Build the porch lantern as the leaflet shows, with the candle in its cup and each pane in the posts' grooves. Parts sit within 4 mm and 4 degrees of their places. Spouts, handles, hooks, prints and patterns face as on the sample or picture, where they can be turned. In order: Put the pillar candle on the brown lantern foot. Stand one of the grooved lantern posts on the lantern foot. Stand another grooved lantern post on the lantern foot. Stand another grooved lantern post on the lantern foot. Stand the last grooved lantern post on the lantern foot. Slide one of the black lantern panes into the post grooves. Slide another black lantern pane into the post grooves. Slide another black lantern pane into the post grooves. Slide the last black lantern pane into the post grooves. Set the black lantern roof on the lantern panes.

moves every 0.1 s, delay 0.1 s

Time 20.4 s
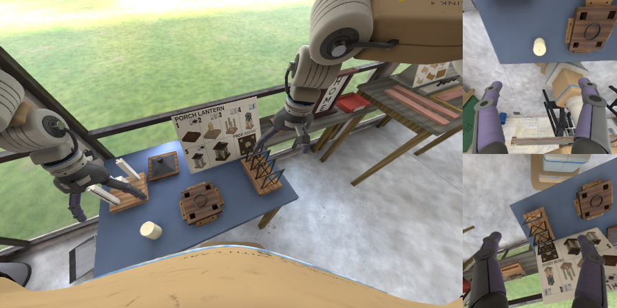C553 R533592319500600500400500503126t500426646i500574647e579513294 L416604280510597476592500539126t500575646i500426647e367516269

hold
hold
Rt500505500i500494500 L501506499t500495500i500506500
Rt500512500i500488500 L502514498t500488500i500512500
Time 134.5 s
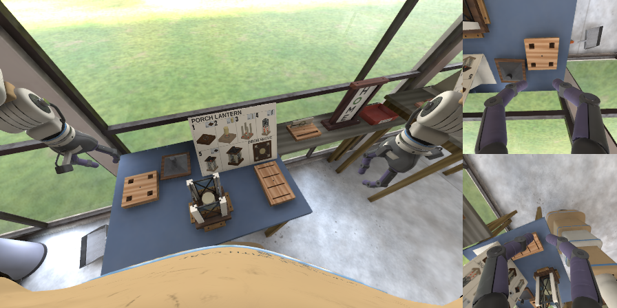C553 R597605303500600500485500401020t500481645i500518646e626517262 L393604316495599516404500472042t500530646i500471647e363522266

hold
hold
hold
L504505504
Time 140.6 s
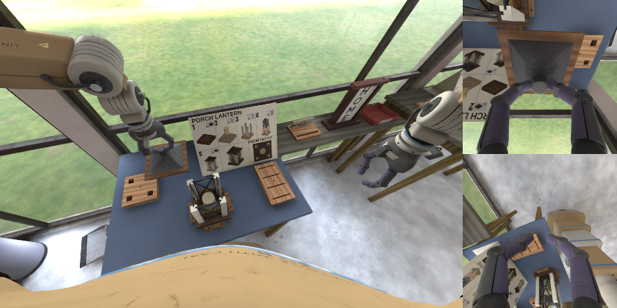C553 R597605303500600500485500401020t500481645i500518646e626517262 L435606328494598518405500468021t500518646i500481646e395515294

L531498454499498500500e530488507
L538498459e539491509
L545498470498499500500
L550498479499499500500
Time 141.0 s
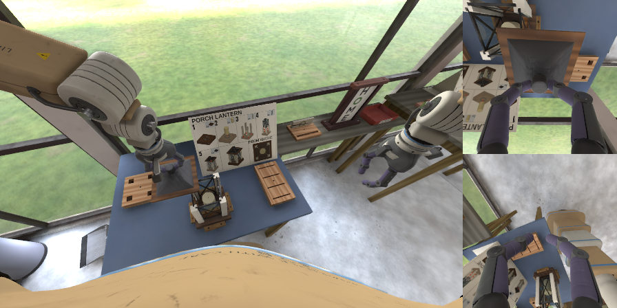C553 R597605303500600500485500401020t500481645i500518646e626517262 L450605308494598518406500466021t500518646i500481646e412509298

L547500486499499499500
L539501491
L525503494
L516505495
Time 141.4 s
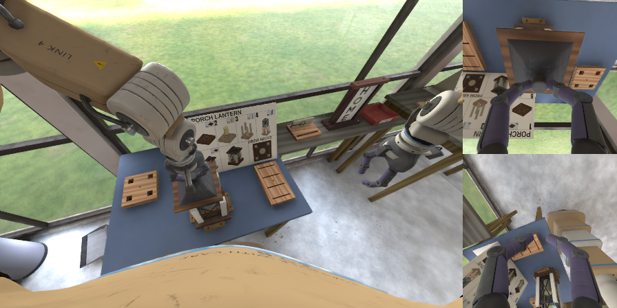C553 R597605303500600500485500401020t500481645i500518646e625516262 L467606303494598516406500465021t500518646i500481646e426510299

L507505497
L502503499
L499501499
hold
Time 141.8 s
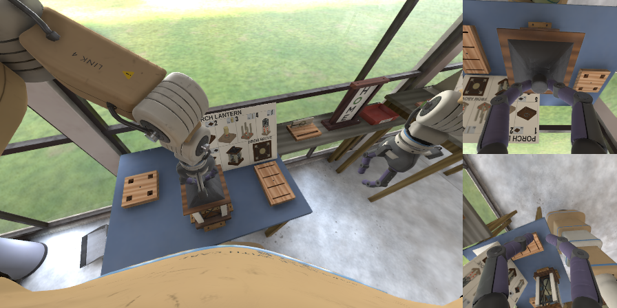C553 R597605303500600500485500401020t500481645i500518646e625516262 L472609302494599516406500465021t500518646i500481646e431512300

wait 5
L499498499
hold
hold
L499501499500499500500
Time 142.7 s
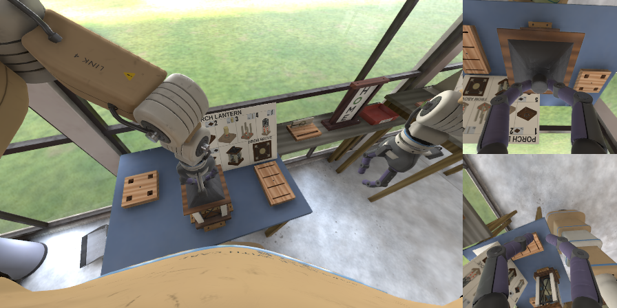C553 R597605303500600500485500401020t500481645i500518646e625516262 L472609302494599516406500465021t500518646i500481646e431513300

L499504500500498500500
L499506500
L498506499
L498506499
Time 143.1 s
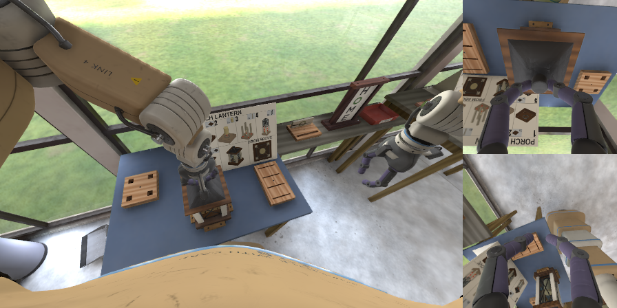C553 R597605303500600500485500401020t500481645i500518646e625516262 L472611303494599516407500463021t500518646i500481646e432514300

L499506499
L499505499
L499505498t500480491i500529486e501502501
L499503498t500493498i500511497e502500500
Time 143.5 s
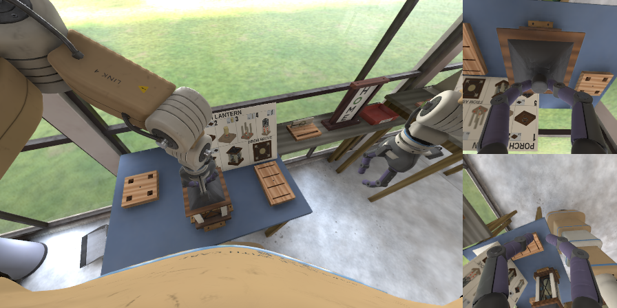C553 R597605303500600500485500401020t500481645i500518646e625516262 L472615303494599516407500463021t500518646i500481646e432517301

Lt500501500i500499500
Lt500503500i500497500
Lt500505500i500495500
Lt500510500i500491500
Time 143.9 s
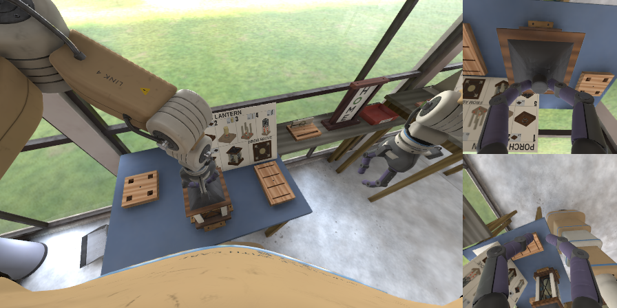C553 R597605303500600500485500401020t500481645i500518646e625516262 L472615303494599516407500463027t500522646i500478646e433517301

hold
Lt500505500i500495500
hold
hold
hold
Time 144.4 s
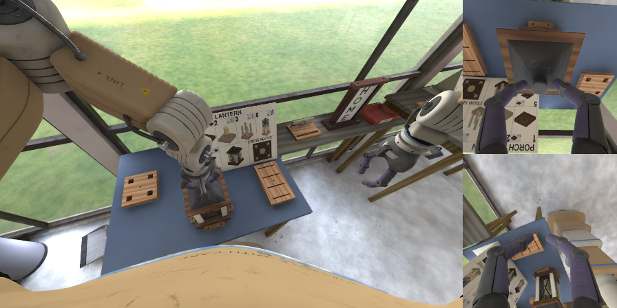C553 R597605303500600500485500401020t500481645i500518646e625516262 L472615303494599516407500463042t500530646i500471647e433517301

hold
L499490499
L498482499
L496477499
L491478500
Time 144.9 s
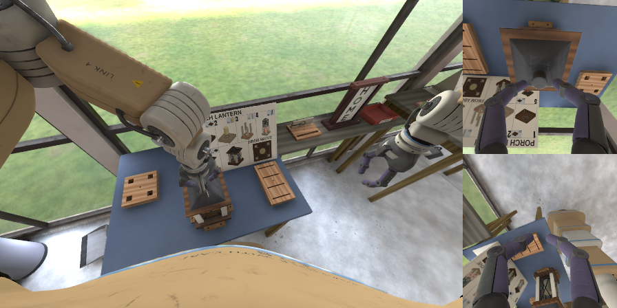C553 R597605303500600500485500401020t500481645i500518646e625516262 L471611303494598516407500464042t500530646i500471647e432514300

L477481501
L462486503
L451488504
L448490504e449492489
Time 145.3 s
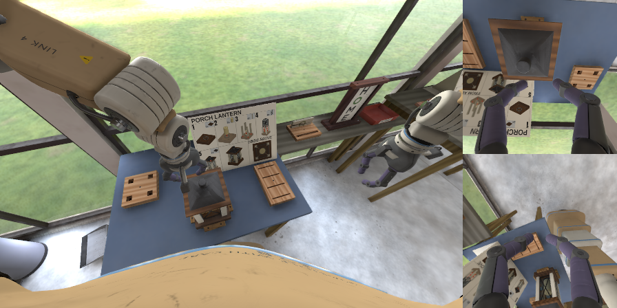C553 R597605303500600500485500401020t500481645i500518646e625516262 L460604304494599516407501464042t500530646i500471647e421509299

L451491503
L461492502
L473494501
L484497501
